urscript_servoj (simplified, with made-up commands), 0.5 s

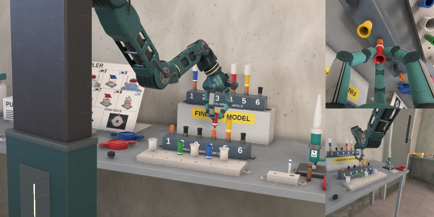R joints -2 36 74 -28 -81 -136, 616 -37 141, 0 0 -100, -71 71 0, 14, tips 0 -16 152, 13 8 152, -12 7 152. Torso joints 787. Base. Camera -1019 -1038 551, 78 59 -20, 61 -79 3
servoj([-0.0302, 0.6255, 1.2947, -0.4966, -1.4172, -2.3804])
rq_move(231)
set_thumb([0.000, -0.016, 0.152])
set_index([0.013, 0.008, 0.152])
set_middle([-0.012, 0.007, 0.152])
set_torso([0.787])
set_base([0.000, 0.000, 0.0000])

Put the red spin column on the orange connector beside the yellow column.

servoj([-0.0327, 0.6177, 1.2807, -0.4984, -1.3985, -2.3682])
rq_move(254)
set_thumb([0.000, -0.003, 0.146])
set_index([-0.002, -0.003, 0.142])
set_middle([0.003, -0.003, 0.143])
set_base([0.000, 0.000, -0.0002])
